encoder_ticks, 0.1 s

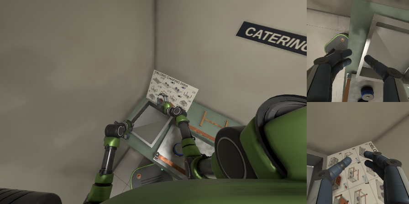R joints 10 -6 86 51 -49 -24, 617 -207 227, 99 15 -8, 15 -57 81, 28, tips 0 -23 146, 12 21 147, -12 22 147. L joints -19 -15 111 17 -60 153, 404 81 181, -1 0 -100, 74 -68 -1, 27, tips 0 23 146, 12 -21 146, -12 -21 146. Torso joints 835. Base. Camera 99 -18 1026, 51 -13 -85, -25 -97 0
2164,1984,3023,2629,1489,1771,28,0,-23,146,12,21,147,-12,22,147,1833,1882,3311,2244,1362,3786,27,0,23,146,12,-21,146,-12,-21,146,835,0,0,2048

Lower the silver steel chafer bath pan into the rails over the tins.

2208,2026,2984,2499,1415,1529,28,0,-23,145,12,22,147,-12,22,147,1820,1889,3285,2250,1378,3775,28,0,24,145,12,-22,146,-12,-22,146,835,0,0,2048
